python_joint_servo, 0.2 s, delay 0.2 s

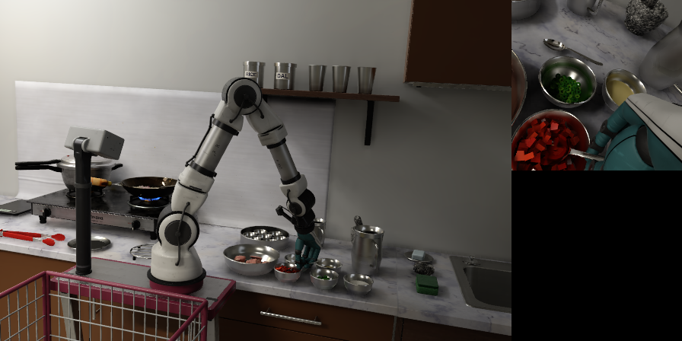R joints 66 18 5 135 48 15 -77, 505 -436 62, -23 17 -96, 84 -46 -28, 0, tips 16 43 122, 22 56 126, 5 33 90, -10 43 110. Camera -990 -666 641, 95 25 -17, 27 -96 5
arm.servo_j([1.152, 0.315, 0.084, 2.359, 0.841, 0.264, -1.350])
arm.gripper.move(0.000)
arm.move_thumb(0.016, 0.043, 0.122)
arm.move_index(0.022, 0.056, 0.126)
arm.move_middle(0.005, 0.033, 0.090)
arm.move_ring(-0.010, 0.043, 0.110)

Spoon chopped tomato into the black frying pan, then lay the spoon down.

arm.servo_j([1.303, 0.341, 0.181, 2.356, 0.971, 0.385, -1.478])
arm.move_thumb(0.013, 0.049, 0.119)
arm.move_index(0.021, 0.052, 0.125)
arm.move_middle(0.006, 0.034, 0.093)
arm.move_ring(-0.010, 0.039, 0.108)
